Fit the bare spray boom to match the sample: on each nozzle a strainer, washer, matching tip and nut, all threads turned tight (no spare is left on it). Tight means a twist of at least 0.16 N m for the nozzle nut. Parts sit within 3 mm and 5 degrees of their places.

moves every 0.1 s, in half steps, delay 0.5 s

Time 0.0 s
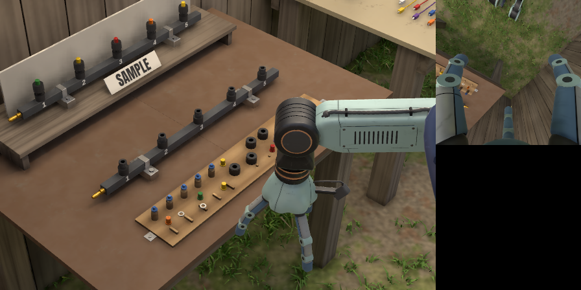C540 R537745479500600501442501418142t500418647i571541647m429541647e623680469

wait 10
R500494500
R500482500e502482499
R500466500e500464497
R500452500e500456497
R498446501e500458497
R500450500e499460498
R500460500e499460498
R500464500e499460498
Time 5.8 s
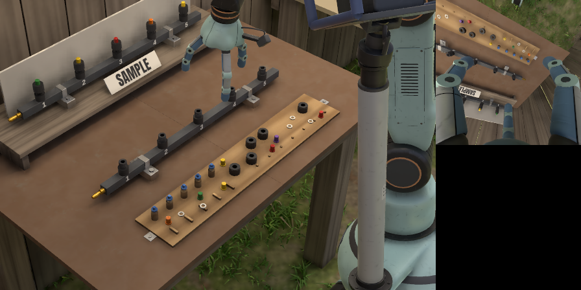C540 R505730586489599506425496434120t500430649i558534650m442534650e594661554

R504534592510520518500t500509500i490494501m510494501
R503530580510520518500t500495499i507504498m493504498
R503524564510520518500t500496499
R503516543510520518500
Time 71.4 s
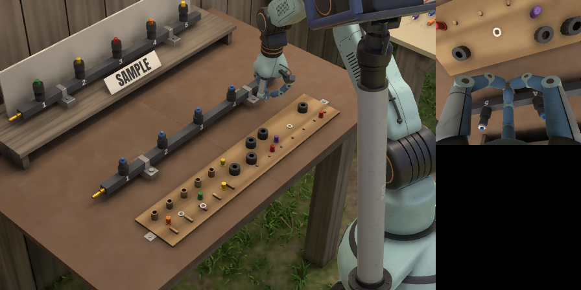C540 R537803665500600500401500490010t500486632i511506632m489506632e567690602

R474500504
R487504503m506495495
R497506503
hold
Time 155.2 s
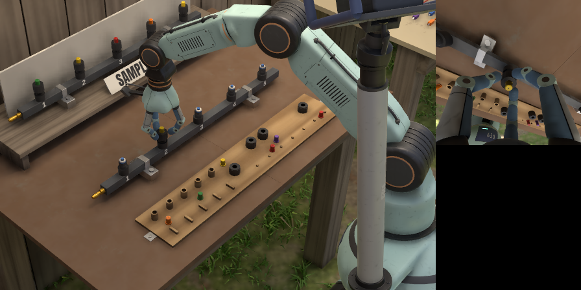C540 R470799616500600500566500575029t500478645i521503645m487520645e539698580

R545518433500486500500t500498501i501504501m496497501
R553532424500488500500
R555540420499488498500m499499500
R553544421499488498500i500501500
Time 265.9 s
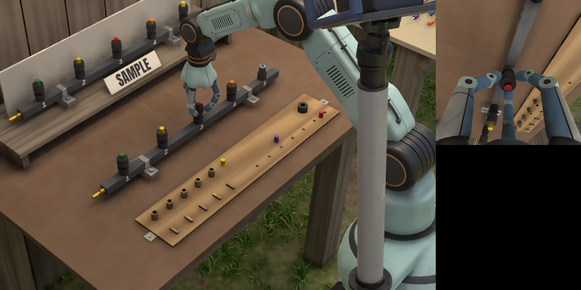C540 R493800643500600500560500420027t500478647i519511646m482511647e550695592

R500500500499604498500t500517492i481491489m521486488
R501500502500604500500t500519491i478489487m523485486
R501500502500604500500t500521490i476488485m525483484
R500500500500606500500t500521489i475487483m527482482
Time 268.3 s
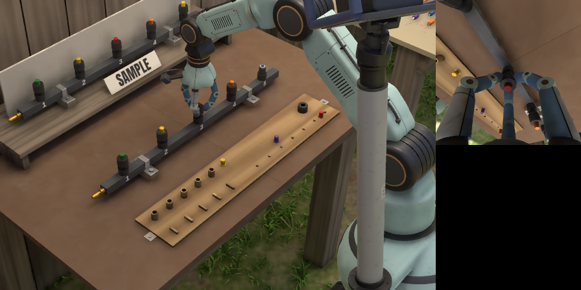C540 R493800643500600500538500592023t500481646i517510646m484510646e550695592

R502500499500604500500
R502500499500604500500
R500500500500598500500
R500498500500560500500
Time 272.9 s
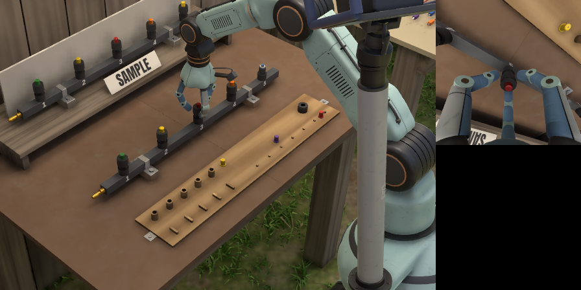C540 R493800643500600500453500412036t500474646i523513646m477513647e550695592

R500500500500440500500
R500500500500478500500
hold
hold
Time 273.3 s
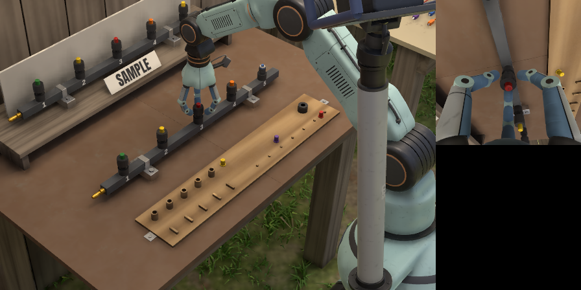C540 R493800643500600500530500404036t500474646i523513646m477513647e550695592

hold
hold
R500502500
hold
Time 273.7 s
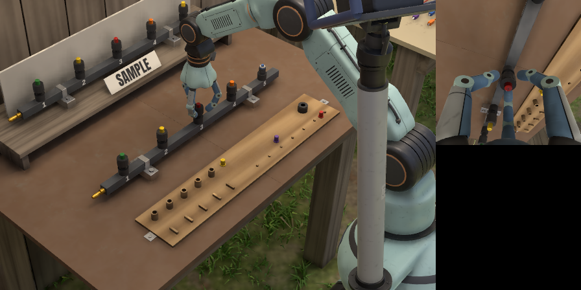C540 R493800643500600500562500422036t500474646i523513646m477513647e550696592

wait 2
R500500500500502500500t500505500i496498500m504498500
R500500500500506500500
R500500500500506500500i496498500m504498500
R500500500500506500500t500505500i496498500m504498500
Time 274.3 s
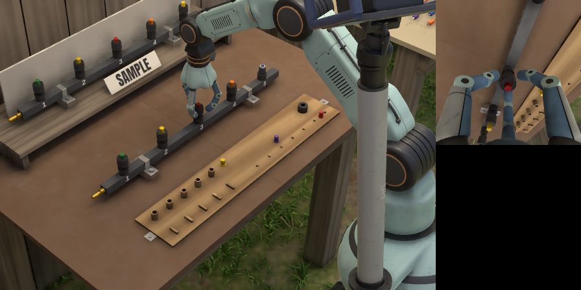C540 R493800643500600500562500422036t500474646i523513646m477513647e550696592

R500500500500508500500t500499500i496498500m504498500
R500500500500518500500t500499500i496497500m501500500
R500500500500554500500t500508496i491495495m510494495
R500500500500590500500t500517493i481490489m519489489
R500502500500606500500t500520491i477488486m523486486
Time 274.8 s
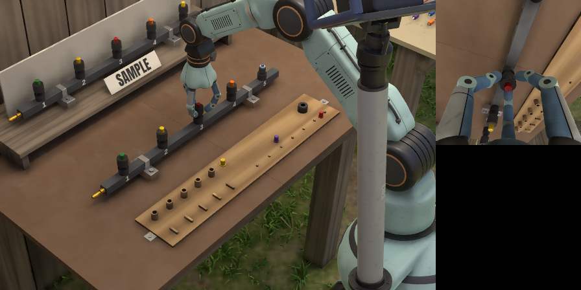C540 R493800643500600500559500420028t500478647i519511646m481511647e550696592

R500500500500610500500t500520490i476487484m524484484
R500500500500612500500t500520490i475487483m525483483
R500500500500614500500
R500500500500614500500
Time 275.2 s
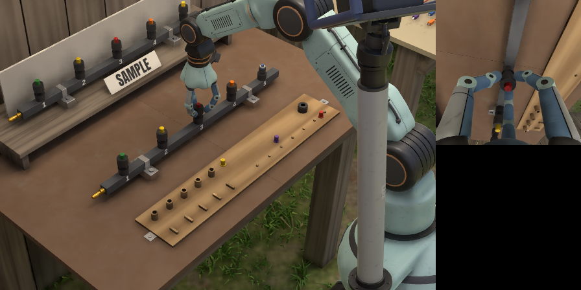C540 R493800643500600500533500406025t500479646i517509646m482511647e550696592

R500500500499612498500
R500500500497610500500
R500500500498614501500
R501500502500614500500
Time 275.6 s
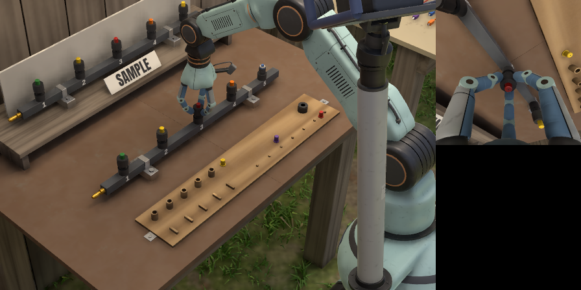C540 R493800643500600500464500407023t500481646i517508646m484512646e550695592

R501500502499612498500
R501500502499612498500
R501500502500612500500i474488484
R501500502500612500500
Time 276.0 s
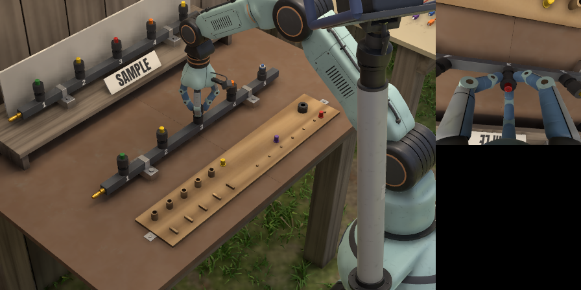C540 R493801643500600500403500475023t500481646i517508646m484512646e550695592

R501500502500612500500
R501500502500612500500
R501500502500612500500
R501500502500614500500
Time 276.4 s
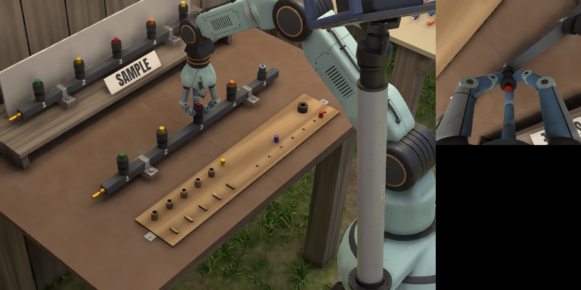C540 R493801643500600500411500546023t500481646i517508646m484512646e549696592

R503500500500612500500
R503500500500612500500
R503500500500612500500
R503500500500614500500
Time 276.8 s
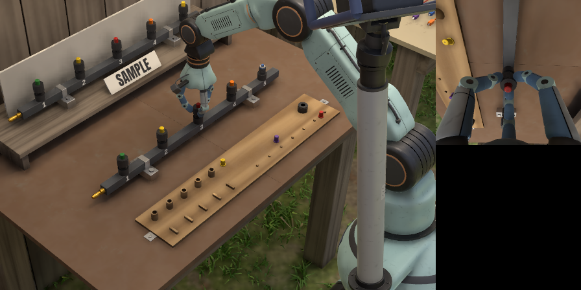C540 R493801643500600500484500599023t500481646i517508646m484512646e549696592

R503500500500612500500i473489484m523483484
R502500499498612501500
R502500499498612501500
R502500499499612498500
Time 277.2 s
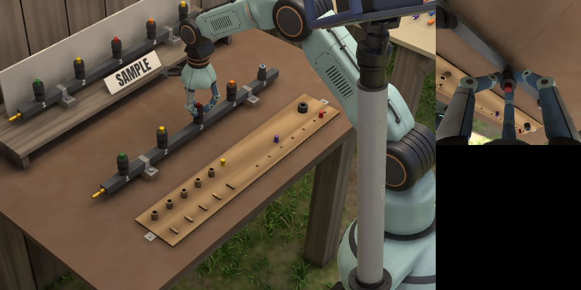C540 R493801643500600500554500584023t500481646i517508646m484512646e549696592

R502500499499604498500
R502500499500564500500
R502498499500524500500
hold
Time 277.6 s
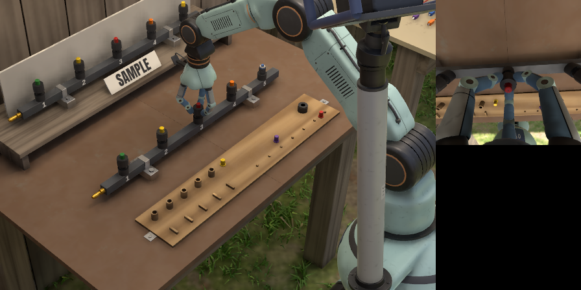C540 R493801643500600500599500516023t500481646i517509646m484511646e550696592

hold
R500500500500498500500t500516492i480492489m519487488
R500500500500494500500t500505498i493497497m507495497
R502498499500492500500t500499500i501500500m499500500
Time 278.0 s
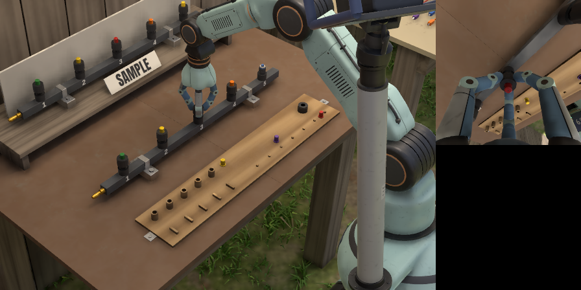C540 R493801643499600500585501448022t500481646i516509646m483511646e550696592

R502500499500484500500t500497500i503501500m498502500
R499500498500450500500t500496500i504502500m497502500
R499500498500414500500
R500500500500396500500m498501500
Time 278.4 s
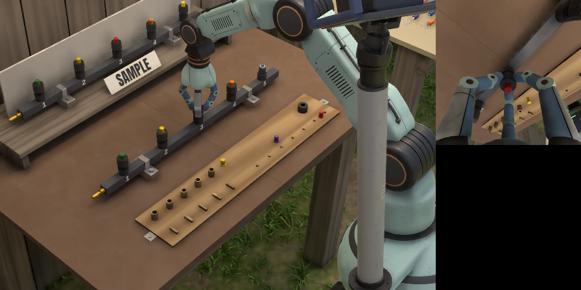C540 R493801643500600500586500449023t500480646i517509646m483511646e550696592

R500500500500394500500i501501500
R500500500501394502500i501501500m499500500
R500500500501394502500t500499500m499500500
R500500500500392500500i501501500m499500500
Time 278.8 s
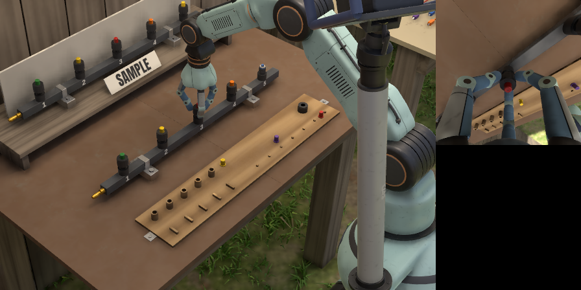C540 R493801643500600500599500483031t500476646i520511646m480513646e550696592

R500500500500394500500m499500500
R500500500500392500500
R501500502501394502500
R500500500501394502500
